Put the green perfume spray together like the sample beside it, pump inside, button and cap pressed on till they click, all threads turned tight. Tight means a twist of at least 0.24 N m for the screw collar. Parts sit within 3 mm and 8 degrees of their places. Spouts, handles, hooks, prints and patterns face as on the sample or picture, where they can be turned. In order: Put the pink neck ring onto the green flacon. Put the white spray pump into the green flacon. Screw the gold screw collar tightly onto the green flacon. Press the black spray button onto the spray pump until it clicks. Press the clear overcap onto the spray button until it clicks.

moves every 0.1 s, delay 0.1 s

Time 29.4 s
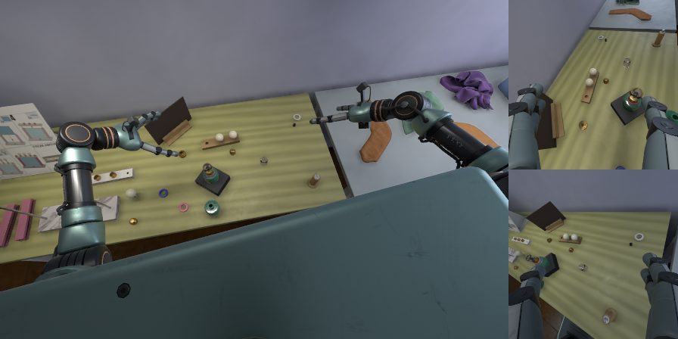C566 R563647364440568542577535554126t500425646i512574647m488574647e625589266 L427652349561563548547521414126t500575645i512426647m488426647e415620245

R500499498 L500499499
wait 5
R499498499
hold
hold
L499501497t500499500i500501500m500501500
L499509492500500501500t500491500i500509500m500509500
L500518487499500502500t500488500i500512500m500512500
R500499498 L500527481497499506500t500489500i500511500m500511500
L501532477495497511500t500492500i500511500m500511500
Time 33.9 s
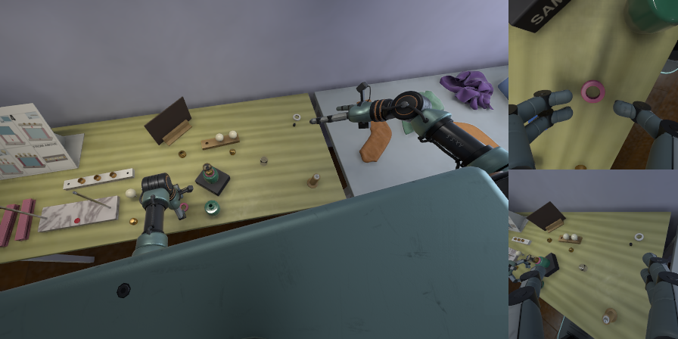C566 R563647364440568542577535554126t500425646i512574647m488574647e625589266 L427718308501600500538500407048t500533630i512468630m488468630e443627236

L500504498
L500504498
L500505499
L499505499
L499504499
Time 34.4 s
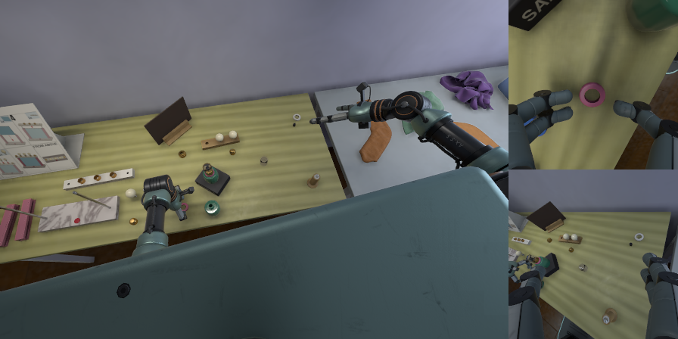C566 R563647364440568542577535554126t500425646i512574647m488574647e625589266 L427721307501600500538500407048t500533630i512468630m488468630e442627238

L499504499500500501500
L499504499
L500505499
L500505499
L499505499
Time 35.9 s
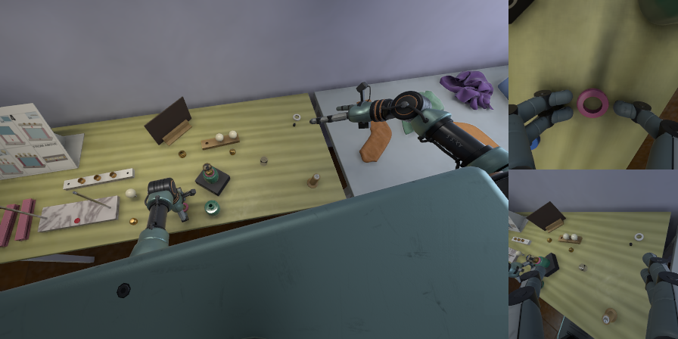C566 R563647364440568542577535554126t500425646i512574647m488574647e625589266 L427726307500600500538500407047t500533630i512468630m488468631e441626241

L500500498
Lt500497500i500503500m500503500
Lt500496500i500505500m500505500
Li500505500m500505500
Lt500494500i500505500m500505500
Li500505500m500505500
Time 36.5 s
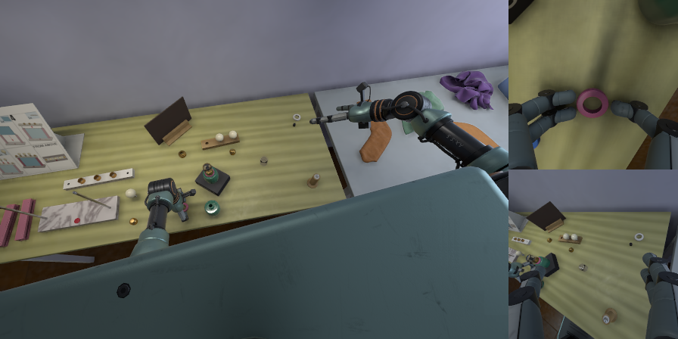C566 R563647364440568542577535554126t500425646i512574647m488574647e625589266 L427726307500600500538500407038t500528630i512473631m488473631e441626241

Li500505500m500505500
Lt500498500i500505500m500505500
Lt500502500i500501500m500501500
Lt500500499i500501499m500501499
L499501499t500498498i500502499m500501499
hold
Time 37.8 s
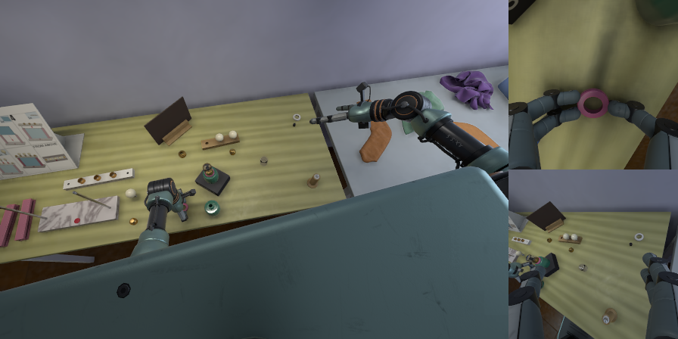C566 R563647364440568542577535554126t500425646i512574647m488574647e625589266 L427725307500600500538500407031t500526629i512477631m488477631e442626240

L499476495502498500500
L498475492505494501500
L497477491508490502500
L497479492510489503500
L497480492511488503500
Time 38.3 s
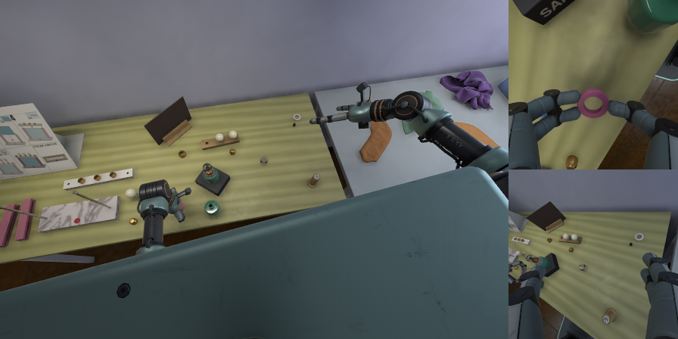C566 R563647364440568542577535554126t500425646i512574647m488574647e625589266 L426712304496599511549512414031t500526629i512477631m488477631e446628224

L497480493512489501500
L497478493512491501500
L496477493511493500500
L496476494510495499500
L496477495508496499500
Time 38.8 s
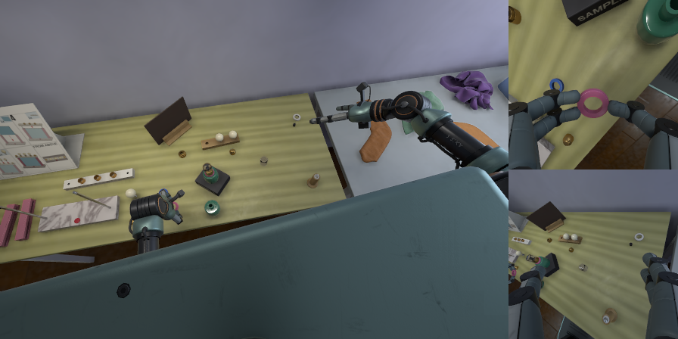C566 R563647364440568542577535554126t500425646i512574647m488574647e625589266 L424699301492595531562529427031t500526629i512477631m488477631e448627208

L497480496505497500500
L498488497
hold
hold
hold
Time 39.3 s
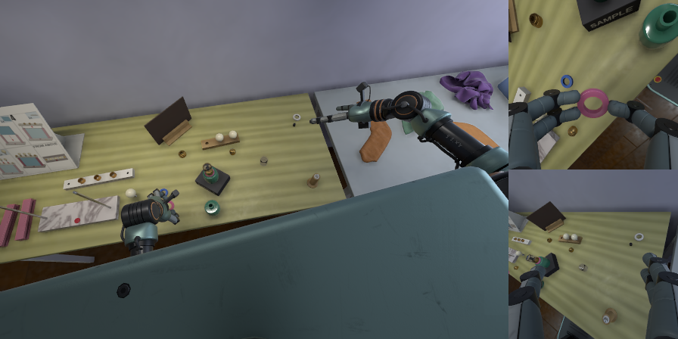C566 R563647364440568542577535554126t500425646i512574647m488574647e625589266 L423694301491593534564532430031t500526629i512477631m488477631e449626205

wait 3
L499500498
hold
hold
Lt500498500i500504498m500503498
hold
B499496498
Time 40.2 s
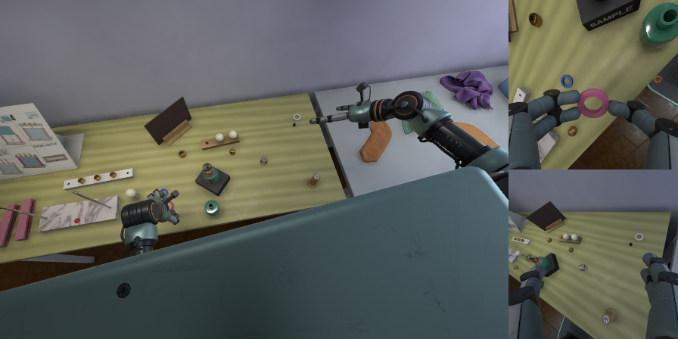C566 R563647364440568542577535554126t500425646i512574647m488574647e625589266 L423694301491593534564532430031t500526630i512477630m488478630e448626205

B495484492
B489469484
B485457477
B484455476
B486460478
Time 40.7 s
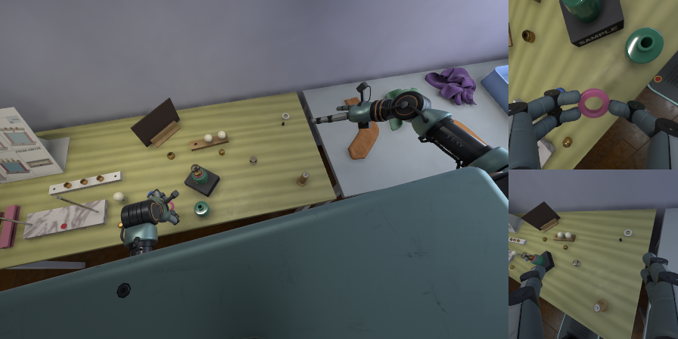C566 R565646364440568543577534554126t500425646i512574647m488574647e629589266 L425695300492594534564532430032t500527630i512478630m488478630e452626204

B490471484
B496488493
hold
hold
hold
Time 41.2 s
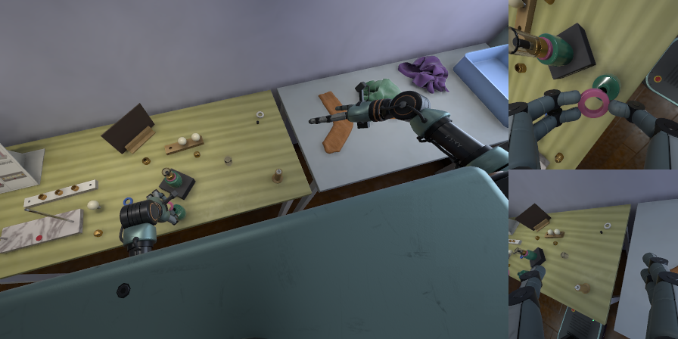C566 R562647364440568542577535554126t500425646i512574647m488574647e623589267 L422694300491593535564532430032t500527630i512478630m488478630e446626204

hold
hold
hold
hold
hold
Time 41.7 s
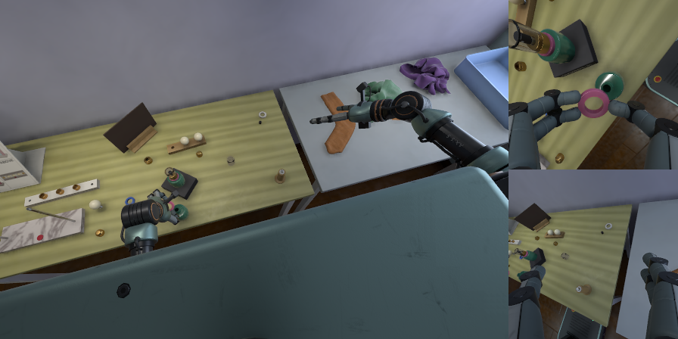C566 R563647364440568542577535554126t500425646i512574647m488574647e624589266 L423694300491593534564532430032t500527630i512478630m488478630e447626204

hold
R498499499 L495506496499499499500
L495510493498497498500t500496499i500502500m500502500
L497509494496493497500
L498505496494490496500
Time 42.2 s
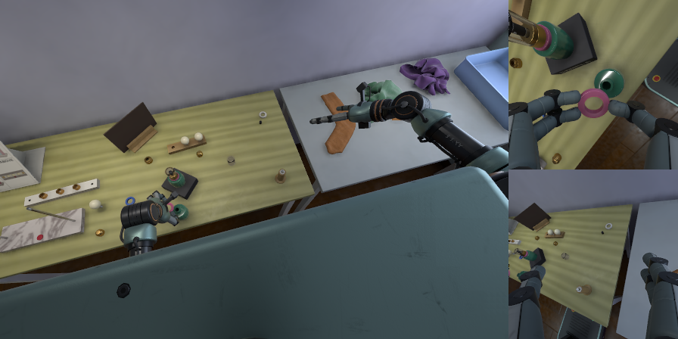C566 R564647364440568542577535554126t500425646i512574647m488574647e625589266 L422697299492594532567529431032t500526630i512477630m488478630e446626205

L498504498493491496500
L497506497493494496500
L497509496495496497500
L497510495497498498500
L498506495
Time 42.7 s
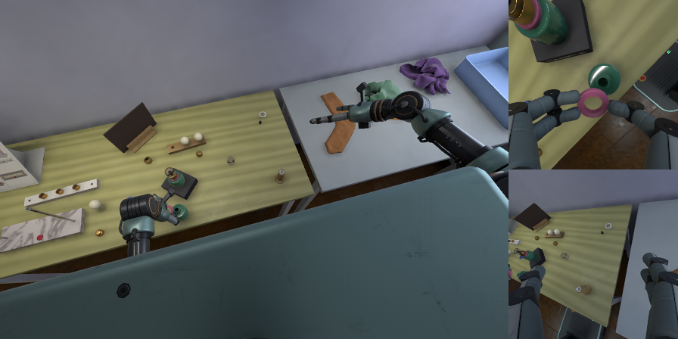C566 R563647364440568542577535554126t500425646i512574647m488574647e625589266 L421701297494598521576518438031t500526630i512477631m488477631e444627210

hold
hold
hold
hold
hold
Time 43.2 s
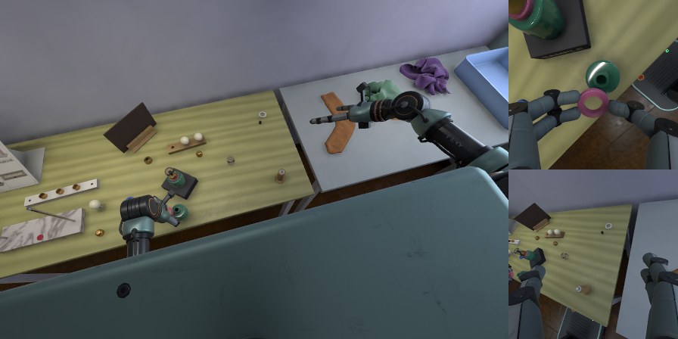C566 R563647364440568542577535554126t500425646i512574647m488574647e625589266 L421702297495598520576517438031t500526630i512477631m488477631e443627210

hold
L500499500
hold
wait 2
L500500499
L502501500
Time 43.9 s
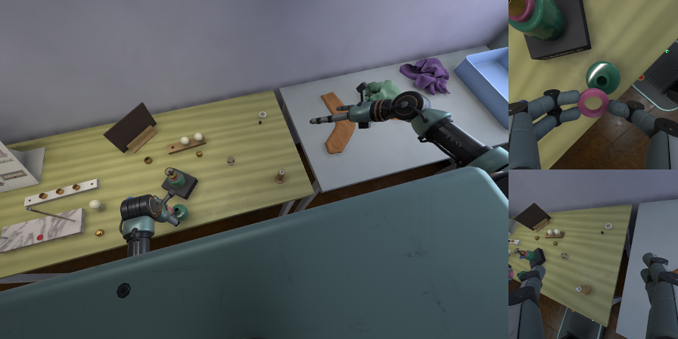C566 R563647364440568542577535554126t500425646i512574647m488574647e625589266 L421702297495598520576517438031t500526630i512477631m488477631e443627210

L504502502
L504502502
L504501502
L504501502500500499500
L504502502
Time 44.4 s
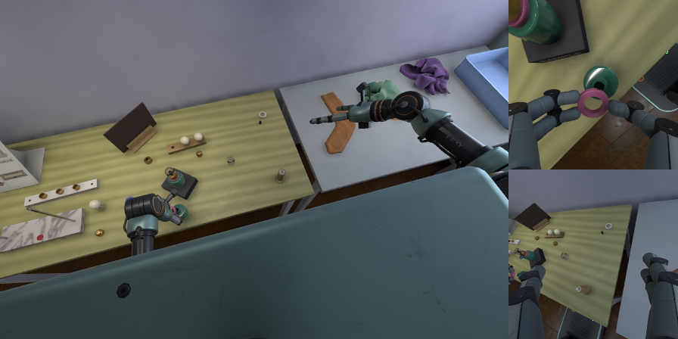C566 R563647364440568542577535554126t500425646i512574647m488574647e625589266 L423704298495598520576516438031t500526630i512477631m488477631e446627212

L504502501
L503502501
L503503501500500499500
L502503501
L501504500500500499500
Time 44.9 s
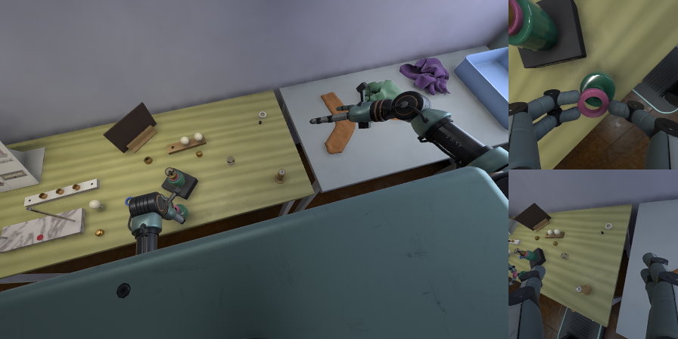C566 R563647364440568542577535554126t500425646i512574647m488574647e625589266 L425705300496598519577515438031t500526630i512477631m488477631e447628214

L501505499
L500504499
hold
L499500500
L499500501
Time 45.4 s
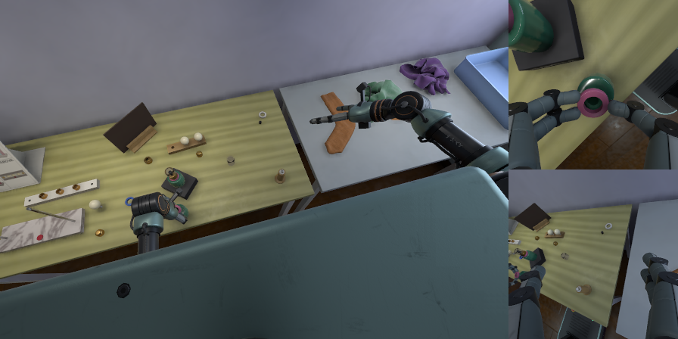C566 R563647364440568542577535554126t500425646i512574647m488574647e625589266 L426707300497598519577515438031t500526630i512477631m488477631e447628214

L499500502
L499500501498500499500
L499500500495500498500
L499501500492500498500
L499501500490500498500
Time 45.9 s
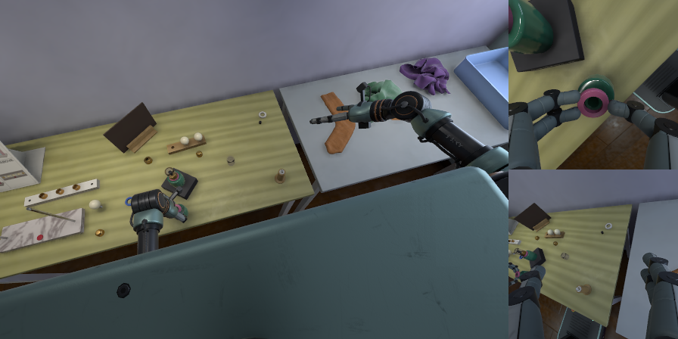C566 R563647364440568542577535554126t500425646i512574647m488574647e625589266 L426708301499599514577510437031t500526630i512477631m488477631e445628219

L499501500490500498500
L499501499491500498500
L499501499493500499500
L499503499
L500505499
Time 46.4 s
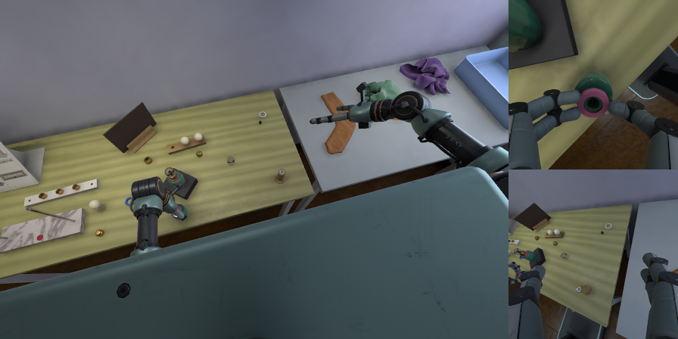C566 R563647364440568542577535554126t500425646i512574647m488574647e625589266 L426709300501600499577499436031t500526630i512477631m488477631e444628227

L500505499
L500504499
L499505499
L499505499
L499504499
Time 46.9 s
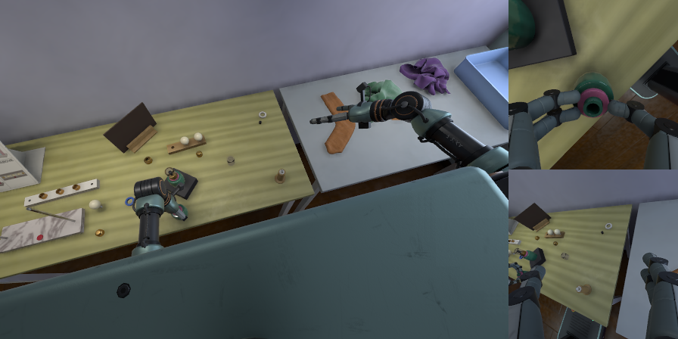C566 R563647364440568542577535554126t500425646i512574647m488574647e625589266 L426712301501600499577498436031t500526630i512477631m488477631e443628228

L499499499
L500499498
hold
hold
hold
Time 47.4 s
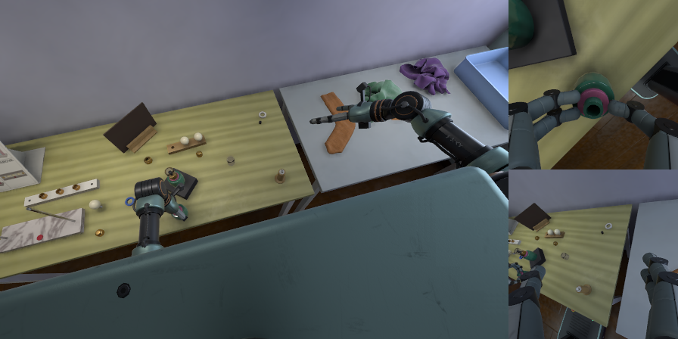C566 R563647364440568542577535554126t500425646i512574647m488574647e625589266 L426712301501600499577498436031t500526630i512477631m488477631e443628228

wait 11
R498498499500500501500
R495496500501501503500
R490494501502503506500
R484491503502506510500
R480487506503508515500
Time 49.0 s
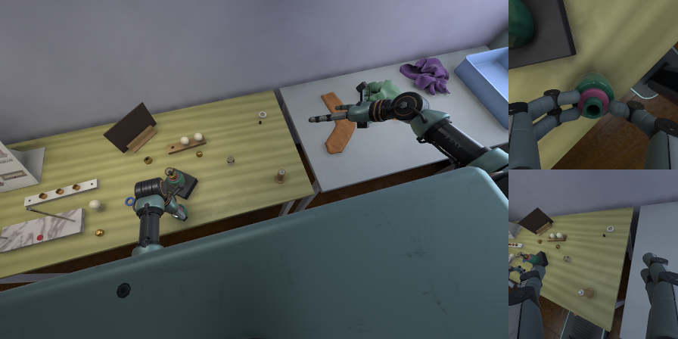C566 R560645365437563546576539552126t500425646i512574647m488574647e623591265 L426712300501600499577498436031t500526630i512477631m488477631e443628228

R478484508504510518500
R478481509504512521500
R480477511503515524500
R484475513502518526500
R489476514501521528500
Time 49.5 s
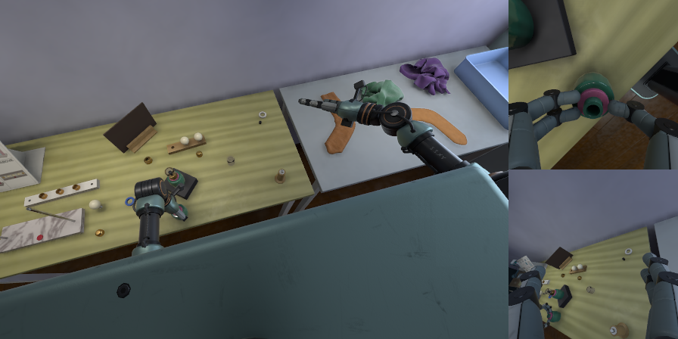C566 R550635371431534564566565538126t500425646i512574647m488574647e617601260 L426712301501600499577498436031t500526630i512477631m488477631e443628228

R496479514500524530500
R504483513498526531500
R511490511494528531500
R515500507491529531500
R517510502488529531500
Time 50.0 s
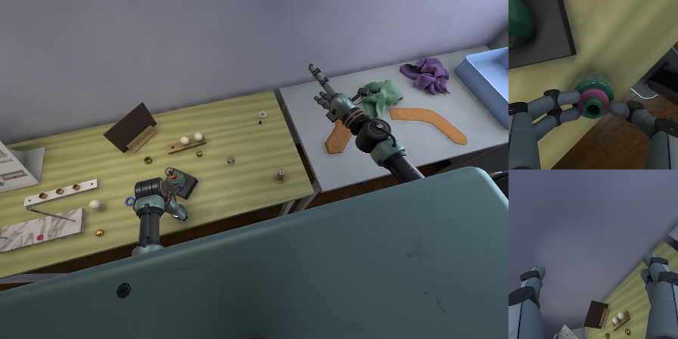C566 R551626379454506589536593512126t500425646i512574647m488574647e606611254 L426712301501600499577498436031t500526630i512477631m488477631e443628228

R517521496484529531500
R513531490482527529500
R507539483479525529500
R499543477477522527500
R490545471475519526500
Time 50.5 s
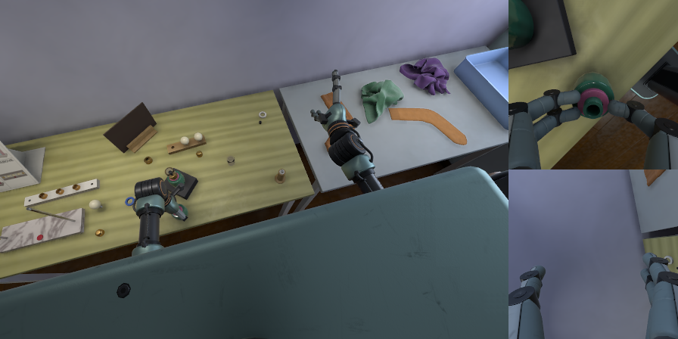C566 R560643375500527596471592474126t500425646i512574647m488574647e584623243 L426712301501600499577498436031t500526630i512477631m488477631e444628228

R482543467475516524500
R475539465476513523500
R469533464477510521500
R466527465478507519500
R466521467481505518500
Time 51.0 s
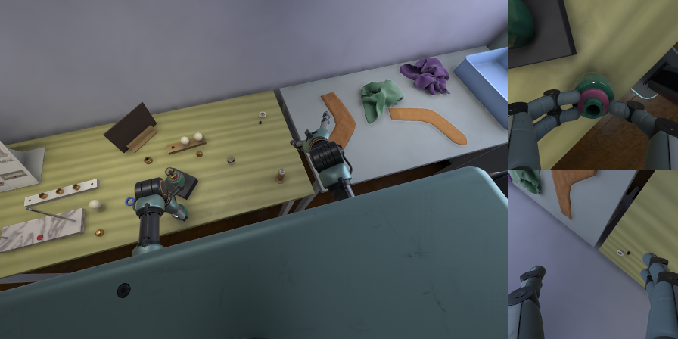C566 R549664359504565576431557455126t500425646i512574647m488574647e569626238 L426712301501600499577498436031t500526630i512477631m488477631e444628228

R468515471484503515500
R471510474485501513500
R477505480489500510500
R483503485492500507500
R490502490495500505500
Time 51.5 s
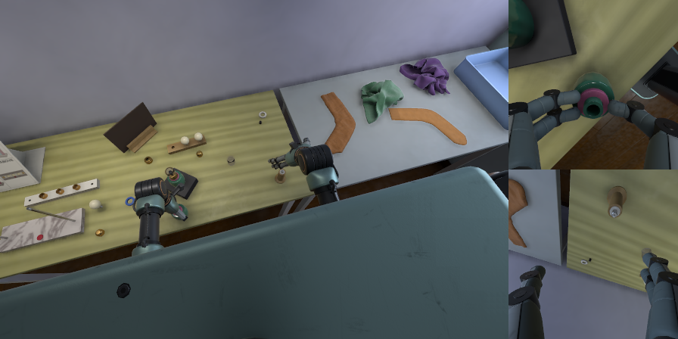C566 R532672343487583554418521448126t500425646i512574647m488574647e559626235 L426712301501600499577498436031t500526630i512477631m488477631e444628228

R496500495
hold
R500499500
hold
hold
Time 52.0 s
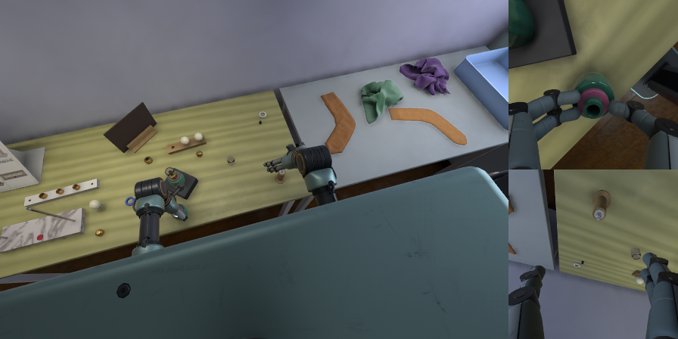C566 R529673341483585550417515447126t500425646i512574647m488574647e557626234 L426712301501600499577498436031t500526630i512477631m488477631e444628228

hold
hold
R501498498
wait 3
Rt500506500i500494500m500494500 Lt500498499i500502499m500501500
Rt500512500i500488500m500488500 Lt500499500i500501500
Rt500511500i500489500m500489500 Lt500501500i500499500m500499500
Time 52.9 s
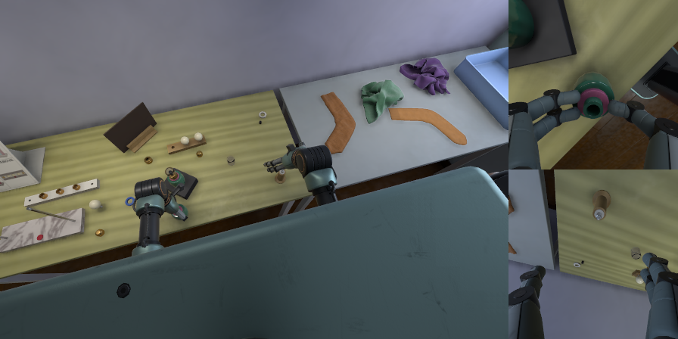C566 R529673341483585551417515447124t500429646i512570647m488570647e557626234 L426712301501600499577498436032t500526630i512477631m488477631e444628228

Rt500509499i500490499m500490499 Lt500503500i500497500m500497500
Rt500507500i500489500m500489500 Lt500504500i500496500m500496500
Rt500506500i500489500m500489500 Lt500505500i500494500m500493500
Rt500506500i500488500m500488500 Lt500505500i500491500m500491500
Rt500507499i500489497m500489497 Li500491500m500491500
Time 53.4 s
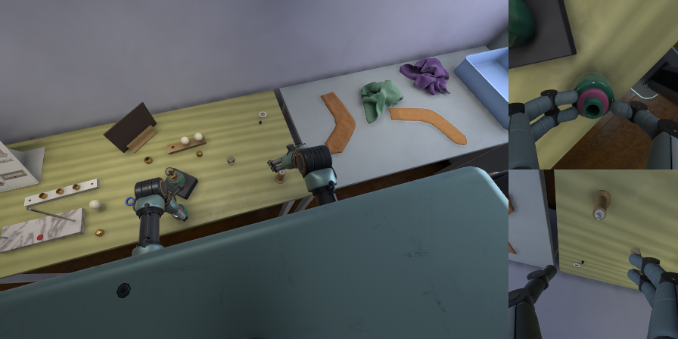C566 R529673341483585551417515447094t500442646i512554647m488554647e557626234 L426712301501600499577498436039t500530630i512473631m488474631e444628228

Rt500507500i500489493m500489493 Li500493500m500493500
Rt500508500i500487487m500487487 Lm500495500
Rt500509498i500488487m500488487
Rt500509494i500489491m500489491 Lm500499500
Rt500509491i500490496m500490496 Li500501500
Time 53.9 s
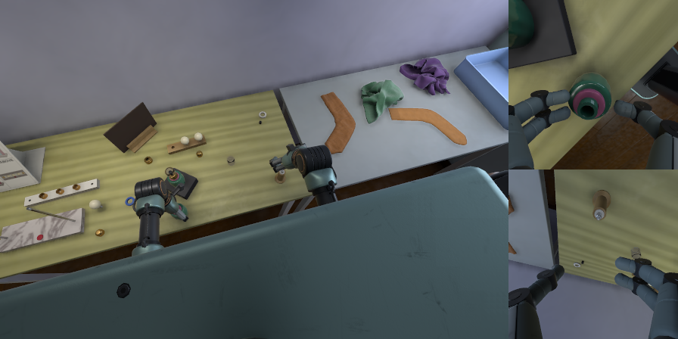C566 R529673341483585550417515447059t500455644i512532633m488532633e557626234 L426712301501600499577498436052t500534630i512465630m488464630e444628228

Rt500511487i500491499m500491499 Lm500501500
Rt500511489i500494499m500494499 Lt500500499i500502500m500502500
Rt500509493i500495499m500495499 Lm500502500
Rt500506498i500497500m500497500 Li500502501m500502501
Rt500505500 Lm500502500
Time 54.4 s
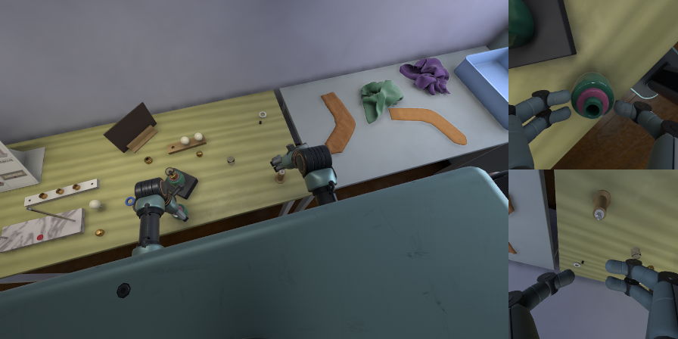C566 R529673341483585551417515447034t500470630i512522630m488522630e557626234 L426712301501600499577498436050t500533629i512466630m488466630e444628228

Rt500505500 Li500501500
Rt500505499i500499499m500499499 Lm500501500
R500502499499500500500t500501500i500500499m500500499 L501496500
R499510500t500502499i500499499m500499499 L500485499
R499517502497500499500t500505498i500496499m500496499 L499473499
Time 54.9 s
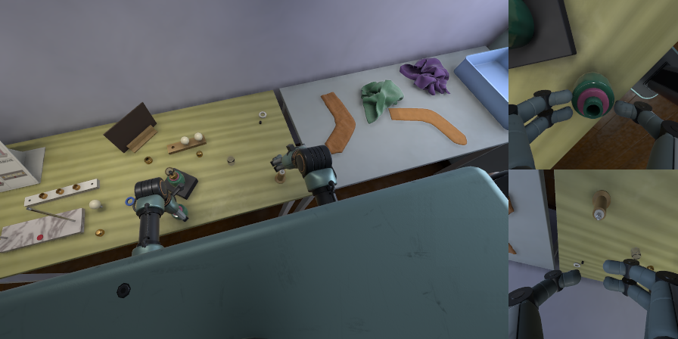C566 R529674341483585550417515447026t500477629i512519630m488519630e557626235 L426711301501600499577498436049t500534629i512468631m488468631e444628228

R499519502492500497500t500501500i500500501m500500501 L496462500502499500500
R499518502487500496500t500501501i500501501m500501501 L493456501504497500500
R498517502485499496500 L490451502507494500500
R499516502484499495500 L488450502509492499500
R500515501483500494500i500501500m500501500 L486448501511490499500
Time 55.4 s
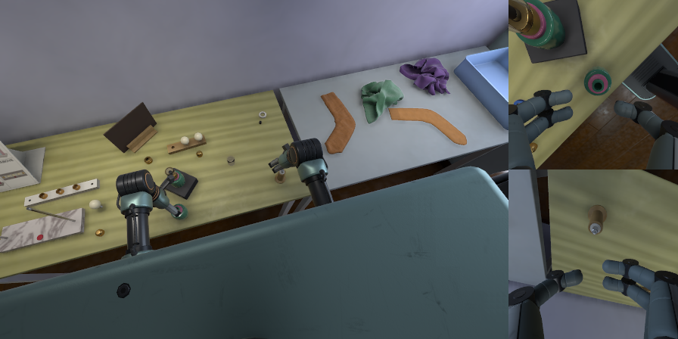C566 R528685342488594532418509443023t500479629i512519631m488519631e554628248 L422688302501600507581503441049t500534629i512468631m488468631e441628220

R500514500484500494500 L485448501512489499500
R499513499486500495500 L484448503513489499500
R500513499488501495500 L484450503513489499500
R501512498490501496500 L483450503511490499500
R502511498492500497500 L483450504509492499500
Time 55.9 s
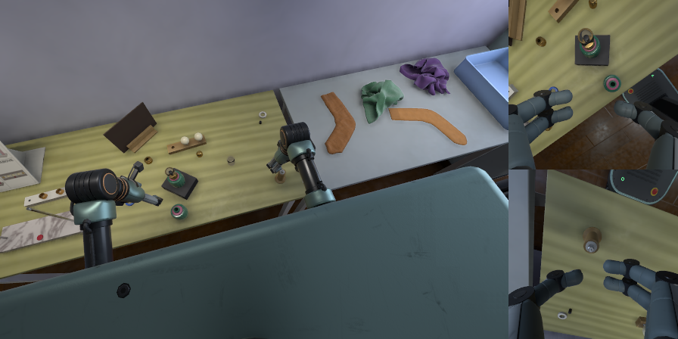C566 R529693342498600506418502443024t500479629i512520631m488520631e550627263 L414661304499595530591513461049t500534629i512468631m488468631e423625210

R502512498 L483450505507493500500
R502511498498500499500 L482449505505495500500
R501506498 L482451505503496500500
L481451505502497501500
L482452505502498501500
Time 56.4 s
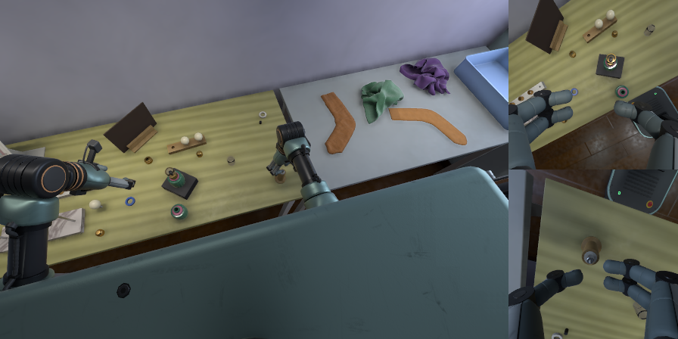C566 R529698341501600499418500443024t500479629i512520631m488520631e550627265 L404634307495592539595517472049t500534629i512468631m488468631e394611214

L482453505502498500500
L484459504501498500500
L486464503502498500500
L489472503
L491478502
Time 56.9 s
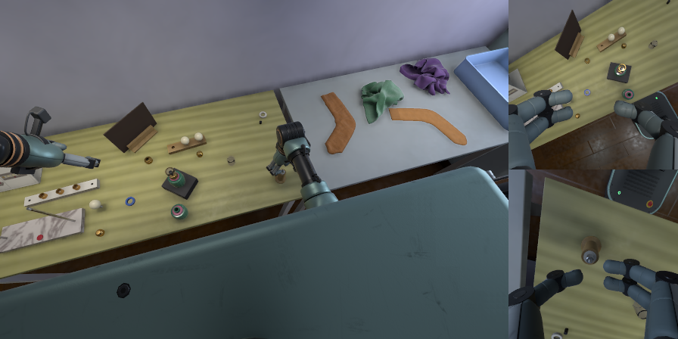C566 R529698341501600499418500443024t500479629i512520631m488520631e550627265 L396613310493591541595518476049t500534629i512468631m488468631e377593217

L496488501
hold
hold
hold
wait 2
L502499498
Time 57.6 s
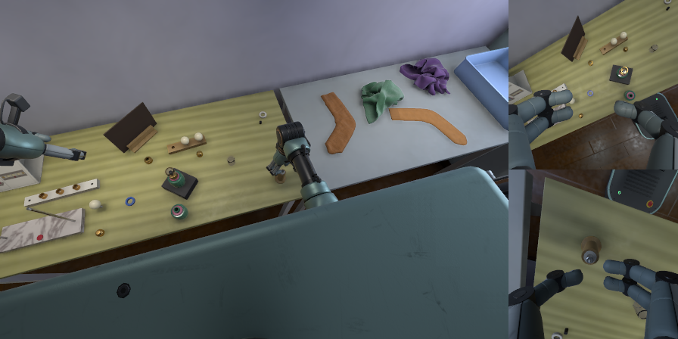C566 R529698341501600500418500443024t500479629i512520631m488520631e550627265 L393607311493591542595518476049t500534629i512468631m488468631e373587218

L503499498
hold
hold
R502506500
R503513501
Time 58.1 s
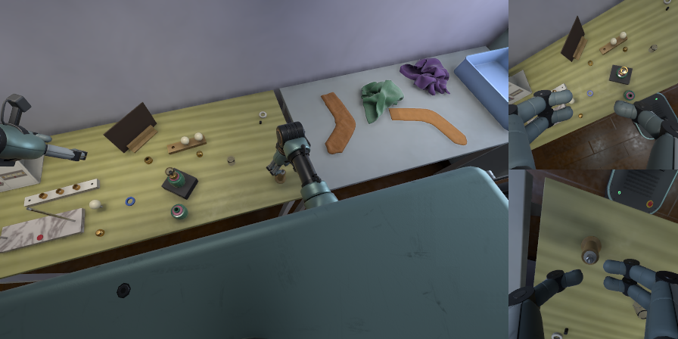C566 R529699341501600500418500443024t500479629i512520631m488520631e550627266 L393607311493591542595518476049t500534629i512468631m488468631e373588218

R503516502
R502516501
R502513499
R502509499
R501504499501500501500
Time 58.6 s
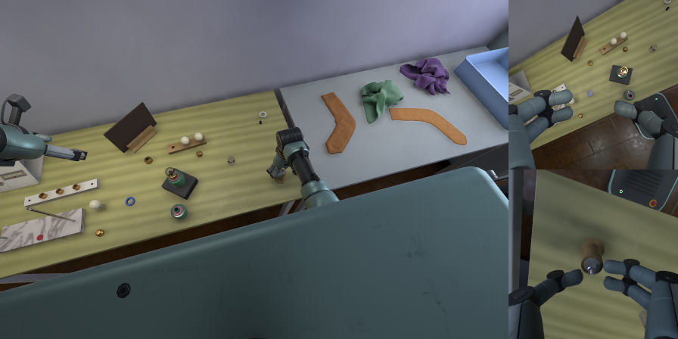C566 R530707341501600499418500443024t500479629i512520631m488520631e550626268 L393607311493591542595518476049t500534629i512468631m488468631e373588218

hold
hold
hold
Rt500504500i500496500m500496500
Rt500505500i500495500m500495500
Ri500495500m500495500
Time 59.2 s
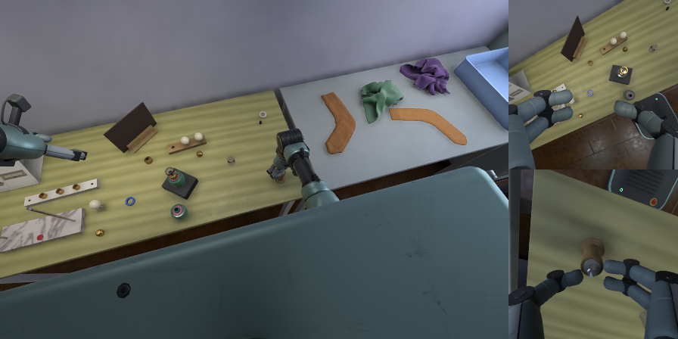C566 R530707341500600500418500443022t500480629i512519631m488519631e551627268 L393607311493591542595518476049t500534629i512468631m488468631e373588218

Rt500503500i500495500m500495500
Rt500503500i500495500m500495500
Rt500503500i500495500m500495500
Rt500503500i500495500m500495500
Rt500504500i500495500m500495500
